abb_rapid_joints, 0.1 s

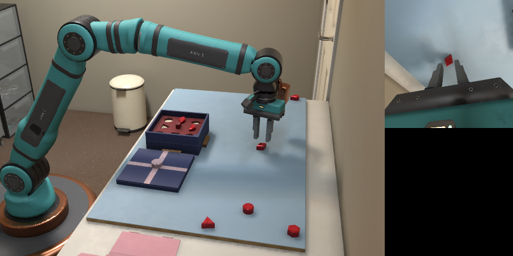R joints -8 26 74 0 80 -72, 901 124 57, 0 0 -100, -98 17 0, 28. Base. Camera 1129 -1039 695, -32 83 -46, 93 36 -1
MoveAbsJ [-8.4,25.6,74.4,0.1,79.9,-71.6], vmax, fine, tool0;
g_MoveTo 27.8;
Set_base [0.0,0.0,0.0];

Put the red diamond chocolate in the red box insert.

MoveAbsJ [-8.3,25.8,75.0,0.0,79.2,-72.2], vmax, fine, tool0;
Set_base [0.1,-0.2,0.0];
